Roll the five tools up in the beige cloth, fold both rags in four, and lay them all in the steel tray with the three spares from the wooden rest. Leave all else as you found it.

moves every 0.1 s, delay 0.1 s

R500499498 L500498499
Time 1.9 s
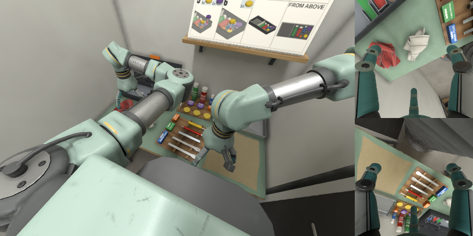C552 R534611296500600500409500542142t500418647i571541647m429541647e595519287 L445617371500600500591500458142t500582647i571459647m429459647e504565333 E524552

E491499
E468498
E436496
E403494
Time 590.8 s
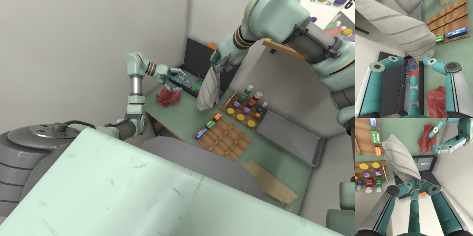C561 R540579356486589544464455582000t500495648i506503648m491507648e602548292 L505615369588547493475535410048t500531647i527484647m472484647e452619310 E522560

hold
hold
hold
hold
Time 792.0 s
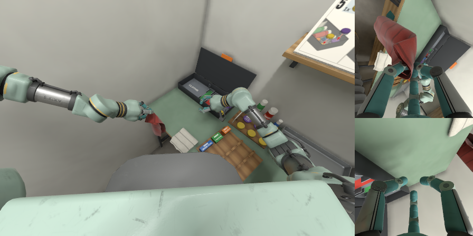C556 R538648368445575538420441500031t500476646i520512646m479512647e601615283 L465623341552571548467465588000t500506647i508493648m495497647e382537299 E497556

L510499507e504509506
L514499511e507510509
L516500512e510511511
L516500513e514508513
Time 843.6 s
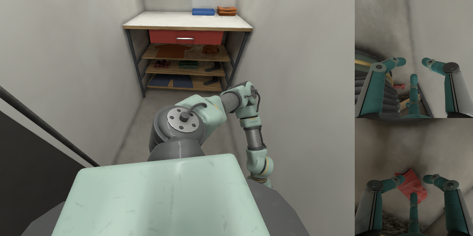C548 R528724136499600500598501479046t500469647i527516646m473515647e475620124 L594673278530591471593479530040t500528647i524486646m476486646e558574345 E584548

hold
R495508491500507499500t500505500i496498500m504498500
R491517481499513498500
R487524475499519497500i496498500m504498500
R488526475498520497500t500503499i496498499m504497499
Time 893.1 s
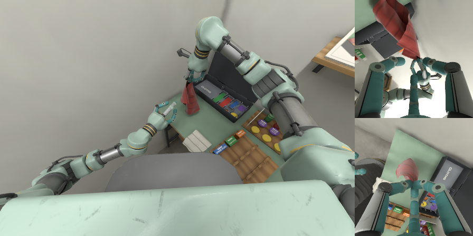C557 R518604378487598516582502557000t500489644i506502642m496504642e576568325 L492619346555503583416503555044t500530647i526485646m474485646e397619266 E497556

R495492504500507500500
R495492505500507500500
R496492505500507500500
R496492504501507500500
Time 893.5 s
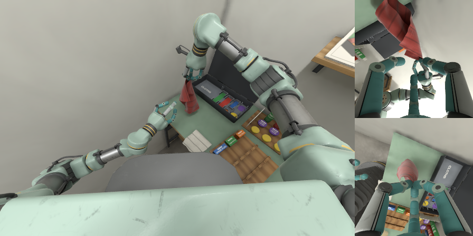C557 R516602380488598517586502550000t500489644i506502642m496504642e574566326 L492619346555503583416503555044t500530647i526485646m474485646e397619266 E497556

R496492504501507500500
R495492504501507500500
R495492505500507500500
R496492505500507500500
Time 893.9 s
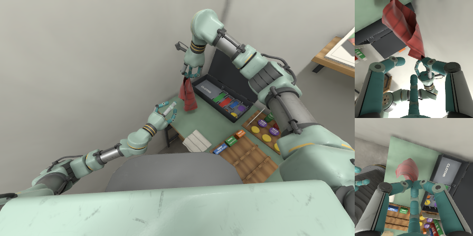C557 R514600382490598518590501543000t500489644i506502642m496504642e570563327 L492619346555503583416503555044t500530647i526485646m474485646e397619266 E497556

R496492504500507500500
R496492504500507500500
R496492504500507500500
hold
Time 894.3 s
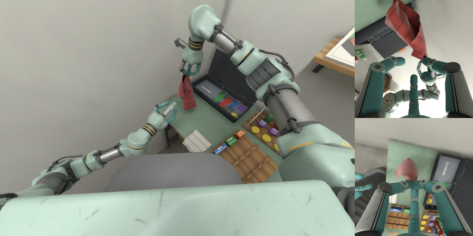C557 R513598384491598519593502536000t500489644i506502642m496504642e568561328 L492619346555503583416503555044t500530647i526485646m474485646e397619266 E497556

R498496500
hold
hold
R501498499
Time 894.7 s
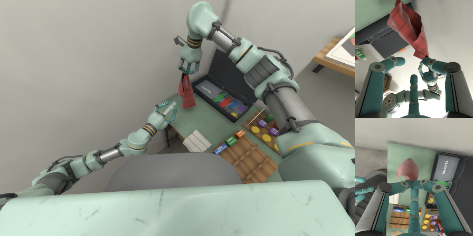C557 R512597385492598519595502532000t500489644i506502642m496504642e567559328 L492619346555503583416503555044t500530647i526485646m474485646e397619266 E497556

hold
hold
hold
hold
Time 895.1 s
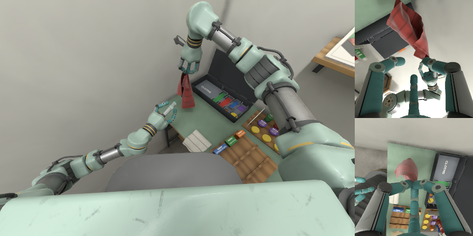C557 R512597385492598519595502532000t500489644i506502642m496504642e567559328 L492619346555503583416503555044t500530647i526485646m474485646e397619266 E497556

hold
L502499499
L507501500499500500500e504499509
L515504501498500501500e510499515
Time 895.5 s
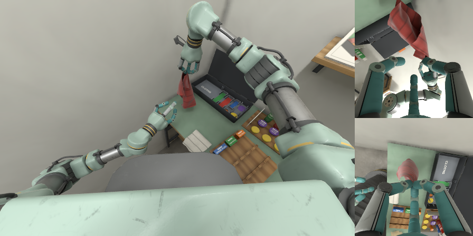C557 R512597385492598519595502532000t500489644i506502642m496504642e567559328 L492619346555503583416503555044t500530647i526485646m474485646e397619266 E497556

L525507502496501501500e516499523
L534509502495502502500e523498529
L543512502494502504500e530496536
L551514501494503507500e537493543
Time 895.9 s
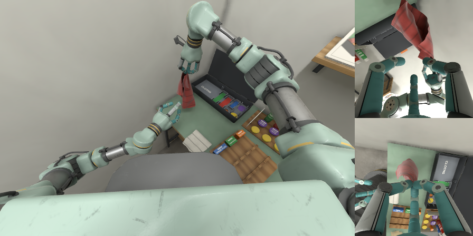C557 R512597385492598519595502532000t500489644i506502642m496504642e567559329 L500622347556508583417505556044t500530647i526485646m474485646e404619274 E497556

L556518500494502510500e543488548
L556522499495501513500e548484551
L548526501496497516500e551480550
L534529505497492518500e551479544
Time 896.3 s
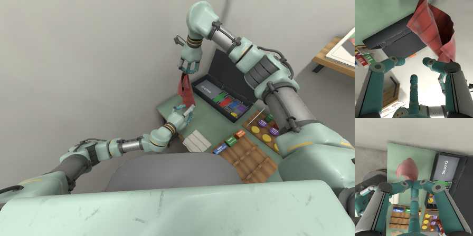C557 R512597385492598519595502532000t500489644i506502642m496504642e567559328 L516628348556517581418501557044t500530647i526485646m474485646e414617286 E497556

L517528509499487517500e548480536
L501524513502482515500e543483527
L490518515506479513500e539487520
L483510515509477512500e536490515
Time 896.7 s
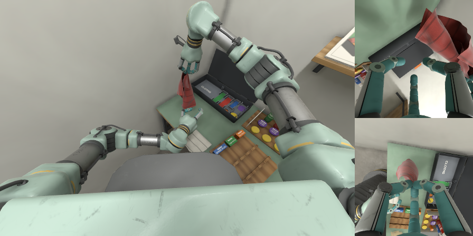C557 R512597385492598519595502532000t500489644i506502642m496504642e566559328 L523638351542528586413486547044t500530647i526485646m474485646e429611298 E497556

L480502514512478510500e533492511
L480494511515479508500e531493509
L482488508517481507500e529493507
L485483505518484506500e527494505
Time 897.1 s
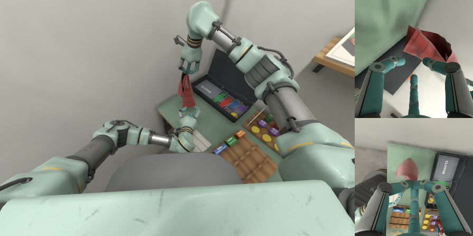C557 R512597385492598519595502532000t500489644i506502642m496504642e566559328 L517640356516521596407471522044t500530647i526485646m474485646e440608302 E497556

L488479503518486505500e524494504
L491479501517489505500e521495503
L494479499516491504500e519496502
L497481498514493503500e516496502
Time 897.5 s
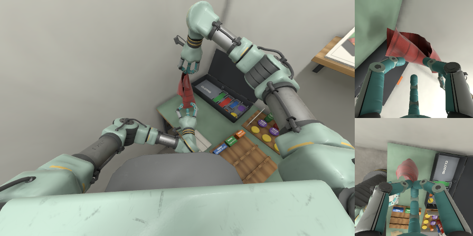C557 R512597385492598519595502532000t500489644i506502642m496504642e566559328 L512634358499502600407463500044t500530647i526485646m474485646e448607303 E497556

L498484497511495502500e512496502
L499488497508497501500
hold
R499498498
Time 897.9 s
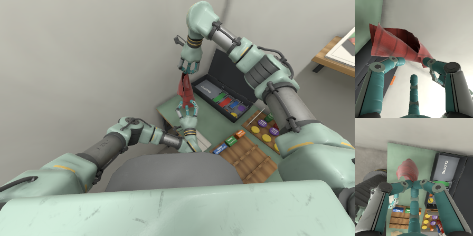C557 R512597385492598519595502532000t500489644i506502642m496504642e566559328 L511629357493488599409461488044t500530647i526485646m474485646e452606304 E497556

hold
hold
hold
hold
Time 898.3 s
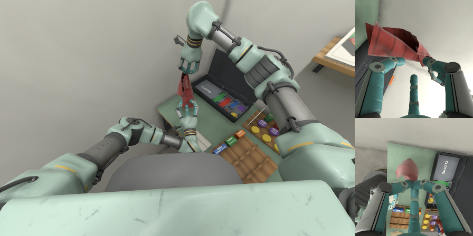C557 R512597385492598519595502532000t500489644i506502642m496504642e566559328 L511628357492486599409461487044t500530647i526485646m474485646e453606303 E497556

hold
L499498499
hold
L498498499
hold
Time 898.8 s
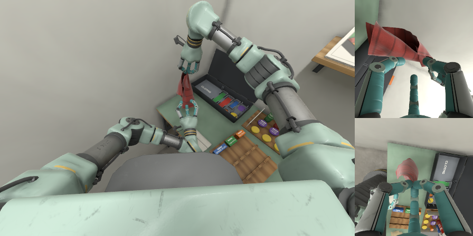C557 R512597385492598519595502532000t500489644i506502642m496504642e566559328 L511628357492486599409461487044t500530647i526485646m474485646e453606304 E497556

hold
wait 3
L499498506
L498497514
L497496519
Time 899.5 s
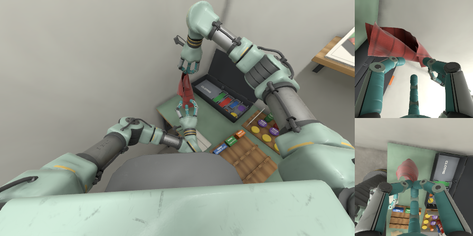C557 R512597385492598519595502532000t500489644i506502642m496504642e566559328 L511628358492486599409461487044t500530647i526485646m474485646e452606304 E497556

L496496520
L495496518
L493495516
L492495514
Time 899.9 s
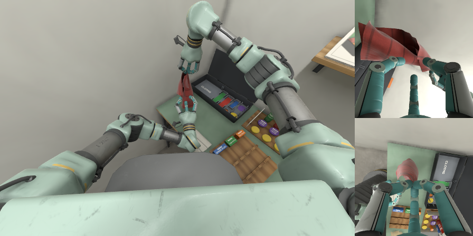C557 R512597385492598519595502532000t500489644i506502642m496504642e566559328 L510627364492486599409461487044t500530647i526485646m474485646e453602306 E497556

L491495512e497488508
L491495510e497488508
L491495509
L491494508
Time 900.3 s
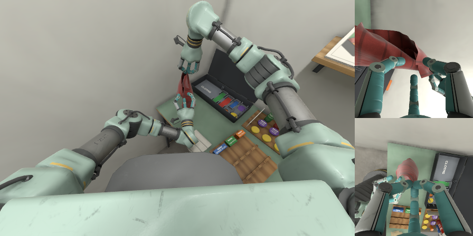C557 R512597385492598519595502532000t500489644i506502642m496504642e566559328 L507626369492486599409461487044t500530647i526485646m474485646e451598309 E497556

L491493507
L491493506
L492493505
L494494503
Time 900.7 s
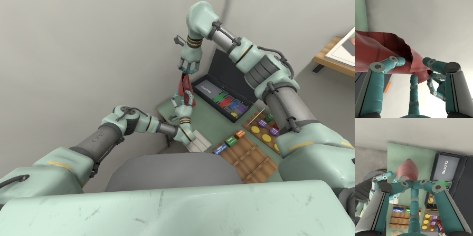C557 R512597385492598519595502532000t500489644i506502642m496504642e566559328 L505625372492486599409461487044t500530647i526485646m474485646e449597310 E497556

hold
hold
hold
hold
hold
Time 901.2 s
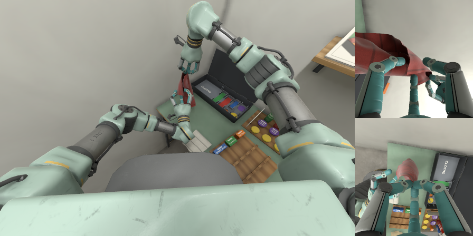C557 R512597385492598519595502532000t500489644i506502642m496504642e567559328 L504623373492486599409461487044t500530647i526485646m474485646e448596311 E497556

hold
L499499500t500499500i499500500m501500500
Lt500493498i491505497m508504498
L500498500t500497500i497501500m502501500
Lt500496500i497502500m503502500
Lt500497501i499501501m502501501
Li497502501
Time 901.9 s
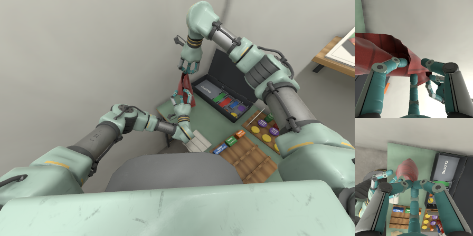C557 R512597385492598519595502532000t500489644i506502642m496504642e567559328 L504623373492486599409461487036t500526646i522487646m477487646e448595311 E497556

Lt500497500m503502500
Lt500491497i489506496m511506496
L499499499t500499500i499500500m501501500
Lt500494498i492505496m507504497
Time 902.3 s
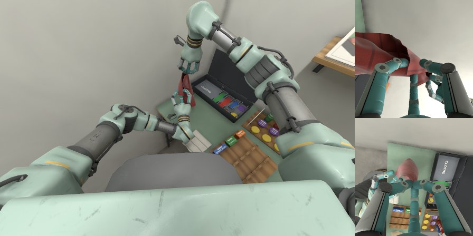C557 R512597385492598519595502532000t500489644i506502642m496504642e566559328 L504623373492486599409461487021t500519645i516491645m484491645e448595311 E497556

Lt500500502i501499502m499499502
Lt500495498i493504497m507504497
Lt500486493i483510490m517510490
Lt500497501i499501502m501501502
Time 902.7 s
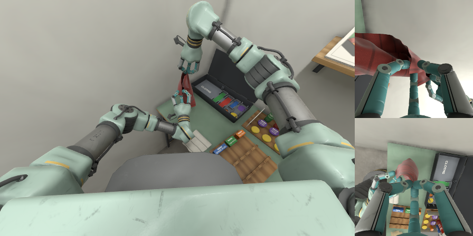C557 R512597385492598519595502532000t500489644i506502642m496504642e567559328 L504624373492486599409461487017t500517646i514492645m486492645e448595311 E497556

Li503498504m497498504
Lt500501501i501500501m498499502
Lt500487493i484510489m516509490
Lt500497500i498501501m501501501
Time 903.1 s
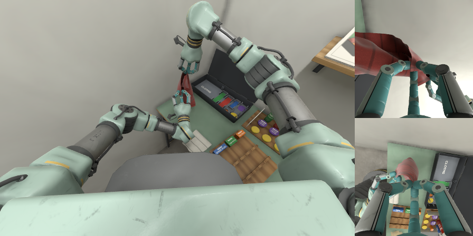C557 R512597385492598519595502532000t500489644i506502642m496504642e567559328 L504624373492486599409461487010t500513646i510494645m489493645e448595311 E497556

Lt500502503i504498504
Lt500499500i499501500m500501500
Lt500486492i483510488m516510489
Lt500477485i472516477m527516478
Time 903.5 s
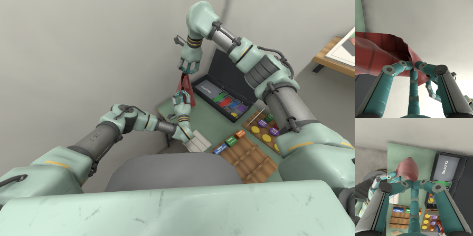C557 R512597385492598519595502532000t500489644i506502642m496504642e567559328 L504624373492486599409461487005t500512646i509495646m492495645e448595311 E497556

Lt500476485i472517476m527516477
Lt500477485
hold
hold
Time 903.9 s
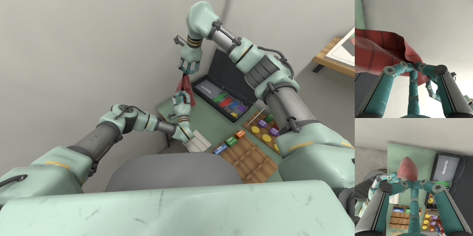C557 R512597385492598519595502532000t500489644i506502642m496504642e567559328 L504624373492486599409461487000t500509645i505495644m495496644e448595311 E497556

hold
hold
hold
hold
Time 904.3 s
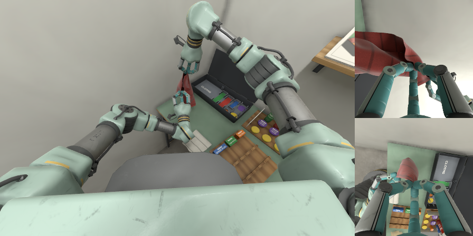C557 R512597385492598519595502532000t500489644i506502642m496504642e567559328 L504624373492486599409461487000t500509645i505495644m495496644e448595311 E497556

hold
hold
hold
hold
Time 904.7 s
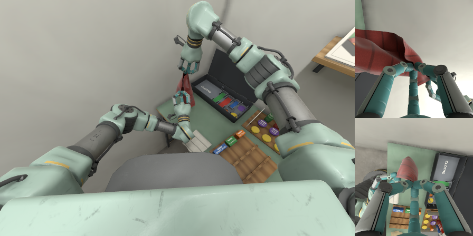C557 R512597385492598519595502532000t500489644i506502642m496504642e567559328 L504624373492486599409461487000t500509645i505495644m495496644e448595311 E497556

hold
hold
hold
hold
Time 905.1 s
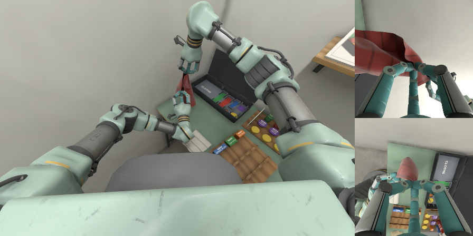C557 R512597385492598519595502532000t500489644i506502642m496504642e567559328 L504624373492486599409461487000t500509645i505495644m495496644e448595311 E497556

hold
hold
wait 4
R500497499t500516490i481490485m516488486
R500496499t500500498i499500497m499498498
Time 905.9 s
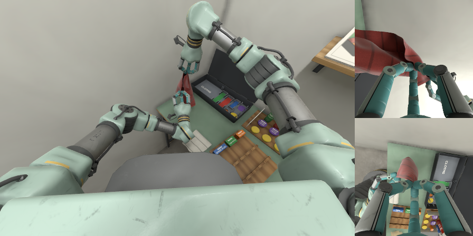C557 R512597385492598519595502532000t500489644i506502642m496504642e567559328 L504624373492486599409461487000t500509645i505495644m495496644e448595311 E497556

Rt500485502i516510503m482509504
R500496499t500481503i521513505m477512505
R501496499t500480503i522514505m477513505
R501496499t500491501i512507502m488507502
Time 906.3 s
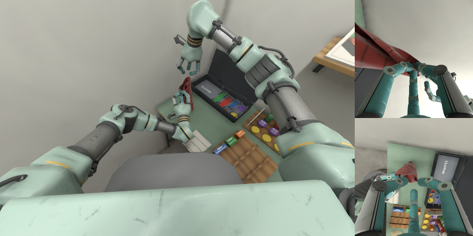C557 R512596385492598519595502532032t500474646i520511646m480512645e566559328 L504624373492486599409461487000t500509645i505495644m495496644e448595311 E497556

R502496499501500501500i504503500m496502500
R507497498503498504500t500501500
R513497496506496507500
R518498494508494510500
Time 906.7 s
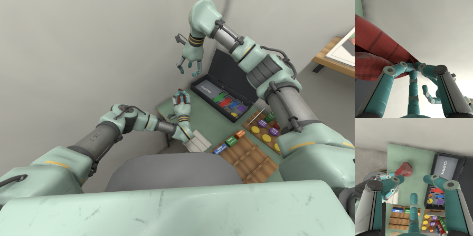C557 R514595385488597521594504534047t500469647i527516646m473516646e571560327 L503624373492486599409461487000t500509645i505495644m495496644e448595311 E497556

R520499493509494511500e536528486
R521499493509494511500e533529485
R521499494509494511500
R520499494510493511500
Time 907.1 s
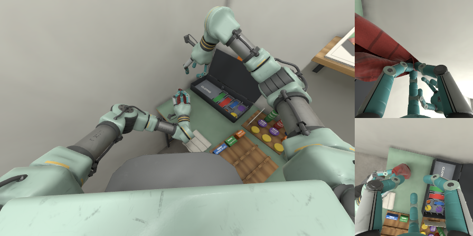C557 R519595384476593529591511540046t500469647i527516646m473516646e580567324 L504624373492486599409461487000t500509645i505495644m495496644e448595311 E497556

R520500493510493511500 L499497498
R520501492510493511500 L499491496496502502500
R520502491509494511500 L500484493491505504500
R520503489509494511500 L501479492487507505500
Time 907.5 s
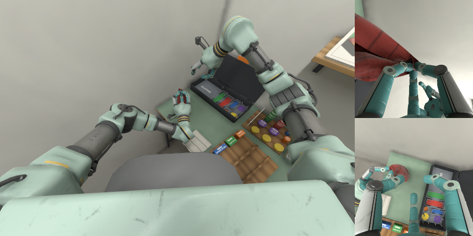C557 R526596382462585536586517549046t500469647i527516646m473516646e591576317 L504623373493488599409460489000t500509645i505495644m495496644e447595311 E497556

R519504488510494511500 L501477490485507505500
R519506486511494510500 L501476490485507505500e483463516
R519508485512494510500 L502476490485507505500m526516477
R520509483513494510500 L502475490485508505500
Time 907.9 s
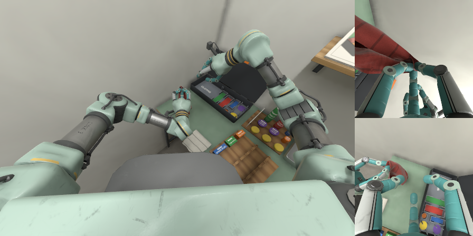C557 R533598379448574543579522558046t500469647i527516646m473516646e603587305 L505615370503507600412454506000t500509645i505495644m495496644e439582317 E497556

R520510482514494510500 L502476490485508505500
R519511480514494510500e517535456 L502476490485508505500
R519513479514494510500 L503475491486508505500
R519514478514494510500 L503475491486507506500
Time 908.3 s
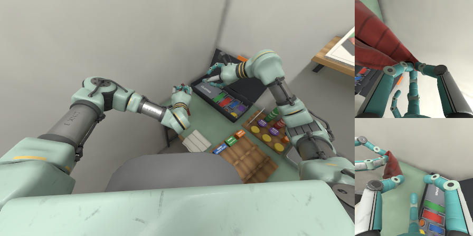C557 R539601374438562549573521565046t500469647i527516646m473516646e609595295 L506609367510522597415451520000t500509645i505495644m495496643e436573320 E497556

R519515478514494510500 L504475491486508506500
R519515477514494510500 L504475491486509506500e492451505
R519515477514494510500 L504475492487510507500
R519516477515494510500 L505475492488511508500
